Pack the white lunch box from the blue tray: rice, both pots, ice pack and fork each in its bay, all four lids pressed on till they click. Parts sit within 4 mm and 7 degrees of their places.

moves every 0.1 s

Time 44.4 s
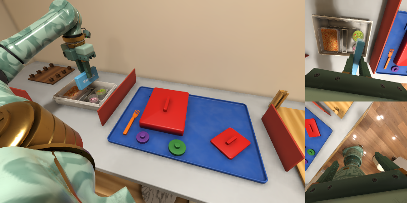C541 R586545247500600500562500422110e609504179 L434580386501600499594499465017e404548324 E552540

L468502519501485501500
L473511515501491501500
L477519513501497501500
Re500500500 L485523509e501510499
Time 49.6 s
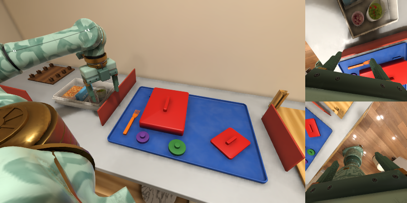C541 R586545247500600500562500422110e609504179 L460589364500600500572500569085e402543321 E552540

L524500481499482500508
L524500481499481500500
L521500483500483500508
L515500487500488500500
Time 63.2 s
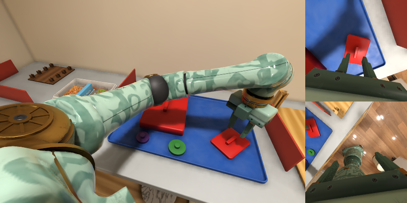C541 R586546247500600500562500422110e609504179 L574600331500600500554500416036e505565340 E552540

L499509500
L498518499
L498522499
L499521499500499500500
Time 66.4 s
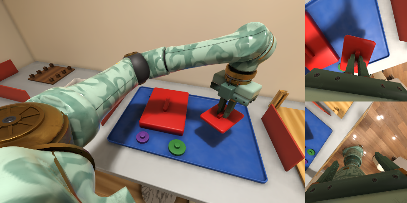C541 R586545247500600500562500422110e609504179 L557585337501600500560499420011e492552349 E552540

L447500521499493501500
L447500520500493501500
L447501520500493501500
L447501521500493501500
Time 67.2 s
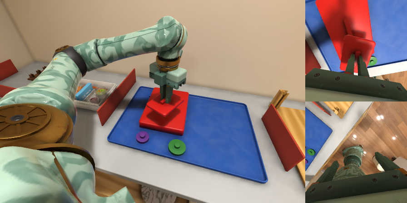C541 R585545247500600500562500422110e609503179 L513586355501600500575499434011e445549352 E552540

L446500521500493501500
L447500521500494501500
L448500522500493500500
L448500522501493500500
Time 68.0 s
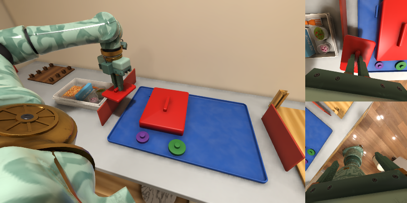C541 R585545247500600500562500422110e609503179 L468586372500600500587500450011e410535331 E552540

L448500521501493500500
L448500521500493500500
L447500521500494501500
L448500521501494501500e490499487
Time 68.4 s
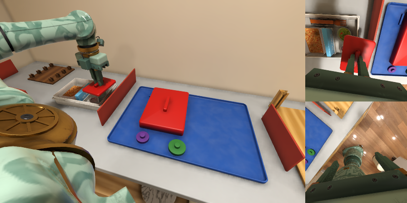C541 R585545247500600500562500422110e609503179 L445586381500600499591500459011e404530323 E552540

L448500521501493501500e493502492
L449500521501493500500e496502496
L448500521500493500500e499502499
L448500521500493501500e502504503
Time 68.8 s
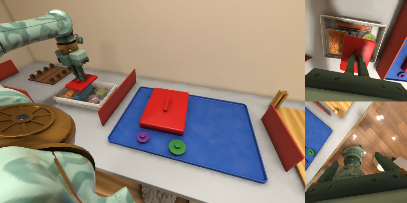C541 R586546247500600500562500422110e609504179 L423587390501600499595499469011e402532321 E552540

L452502520501494501500e504505507
L460505517501494501500e505505508
L472510512501496501500e504507507
L484516507501498501500
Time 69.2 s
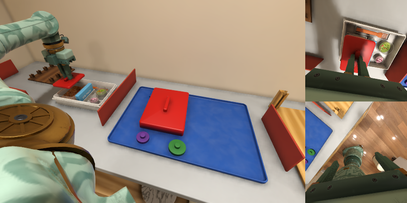C541 R586546247500600500562500422110e609504179 L408590396501600500597499475011e404534324 E552540

L494515503
L499508501
hold
hold
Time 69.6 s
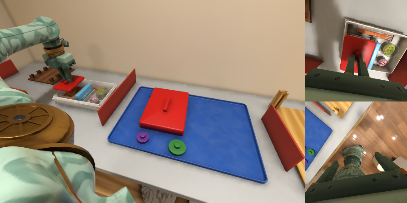C541 R586546247500600500562500422110e609504179 L407594396500600500597500476011e404535324 E552540

hold
hold
hold
L501500500
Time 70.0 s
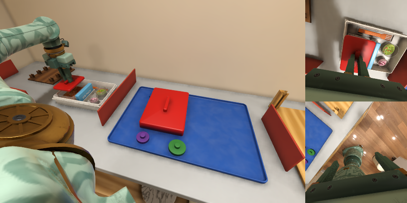C541 R586546247500600500562500422110e609504179 L407594396500600500597500476011e404535324 E552540

hold
hold
L500499500
hold
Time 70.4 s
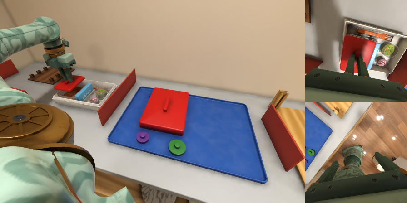C541 R586546247500600500562500422110e609504179 L407594397500600500597500476011e404535324 E552540

L500501500
L500507499
L499514499
L499517500
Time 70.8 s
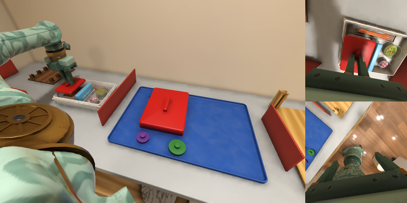C541 R586546247500600500562500422110e609504179 L407598396500600500597500475011e404536325 E552540

L499516500
L500512499
L500508499
L500507500
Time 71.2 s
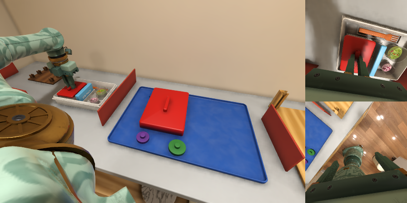C541 R586546247500600500562500422110e609504180 L407603396500600500597500476011e405537325 E552540

L500507500
L500504500
hold
hold
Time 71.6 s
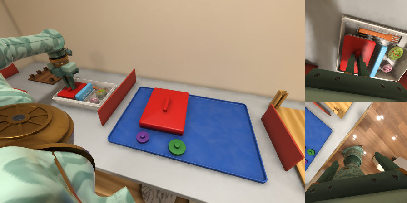C541 R586546247500600500562500422110e609504180 L407604397500600500597500476011e405537326 E552540

L500505500
L500507500
L500508500
L500509500
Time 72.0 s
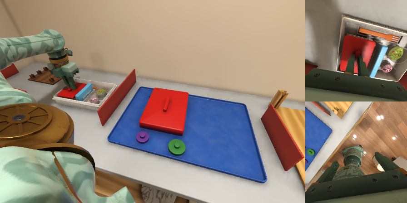C540 R586546247500600500562500422110e609504180 L407604397500600500597500476011e405537326 E552540

L500509501500500500500
hold
hold
L500507500500500500510
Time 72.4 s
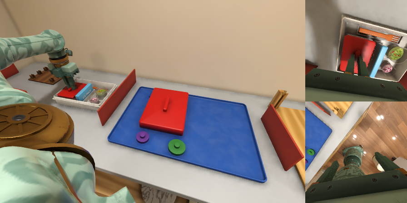C540 R586546247500600500562500422110e609504180 L407604397500600500597500476011e405537326 E552540

L500504500500500500519
L500502500
L497499501
hold
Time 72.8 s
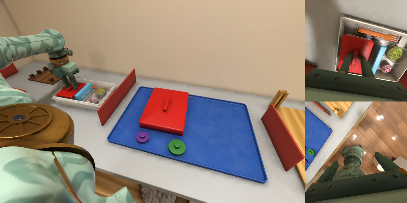C541 R586545247500600500562500422110e609504179 L407604396500600500597500476030e405536325 E552540

hold
hold
L500497499
L499485500
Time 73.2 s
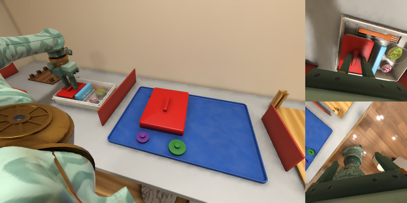C541 R586546247500600500562500422110e609504179 L407603396500600500597500476030e405536325 E552540

L501471499
L508465495
L518467490e495493493
L531479484499500500500e494494491
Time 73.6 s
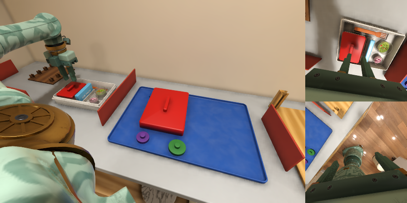C541 R586546247500600500562500422110e609504180 L412589394499600501597501476030e403533323 E552540

L543492479e494494490
L548499476
L551500475499500499503
L551500475
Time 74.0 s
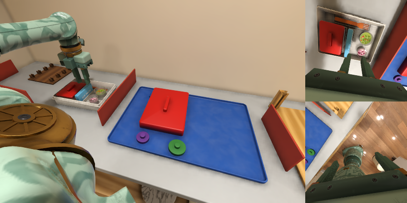C541 R586546247500600500562500422110e609504180 L432588385499600501597501476030e401530319 E552540

L550501474e502497502
L550501474e504500506
L551501475499500499504e507501510
L551501474e510502514
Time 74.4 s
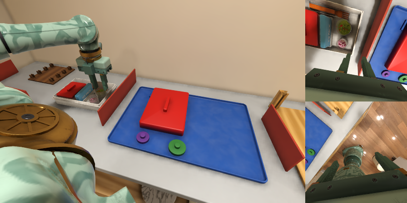C541 R586546247500600500562500422110e609503180 L453589374499600501597501476034e403529322 E552540

L551501474e512506517
L550500474
L550501475
L551501474
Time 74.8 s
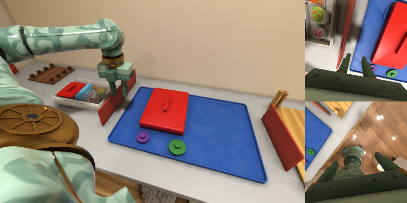C541 R586546247500600500562500422110e609504180 L475589364499600501597501476034e409532330 E552540

L550500475499501500503
L549500475
L549501474
L548501472
